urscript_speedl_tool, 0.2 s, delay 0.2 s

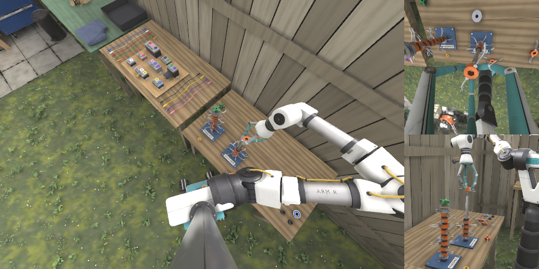R 242 796 278, -24 97 2, 23 8 -97, 34, tips 0 -23 199, 19 11 199, -21 12 199. Base. Camera 1163, 0 93 36, 100 1 0

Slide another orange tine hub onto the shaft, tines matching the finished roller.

speedl(in_tool([0.028, 0.009, 0.115, 0.00, 0.00, 0.00]), a=5)
rq_move(227)
set_thumb([0.000, 0.000, 0.000])
set_index([0.000, 0.000, 0.000])
set_middle([0.000, 0.000, 0.000])
set_base([0.000, 0.000, 0.00])
